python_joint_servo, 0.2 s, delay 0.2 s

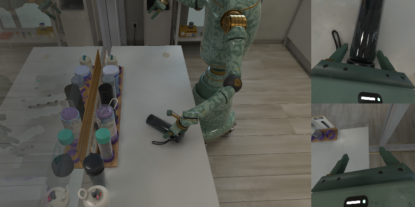R joints 8 51 8 130 75 -91 45, 479 -357 264, 69 12 -71, 17 -99 -1, 92. L joints 10 51 12 60 104 -87 127, 413 580 40, 37 -32 -87, -67 -75 -1, 87. Torso joints 318. Base. Camera 563 1407 1074, -6 -71 -70, -100 6 2
right.servo_j([0.133, 0.897, 0.143, 2.264, 1.316, -1.592, 0.787])
right.gripper.move(0.092)
left.servo_j([0.168, 0.883, 0.201, 1.050, 1.812, -1.517, 2.214])
left.gripper.move(0.087)
torso.move(0.318)
base.move(0.000, 0.000, 0.000)

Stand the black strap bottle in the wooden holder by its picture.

left.servo_j([0.172, 0.879, 0.199, 1.041, 1.806, -1.512, 2.206])
left.gripper.move(0.047)
